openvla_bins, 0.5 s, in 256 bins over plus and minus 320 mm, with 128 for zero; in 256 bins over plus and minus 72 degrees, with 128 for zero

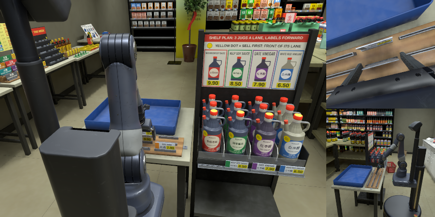R -103 142 1081, 9 68 73, 98 6 -17, 110. Base. Camera 642, -2 -90 -44

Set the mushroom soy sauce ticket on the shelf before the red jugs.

128 128 128 128 128 128 241 128 128 128
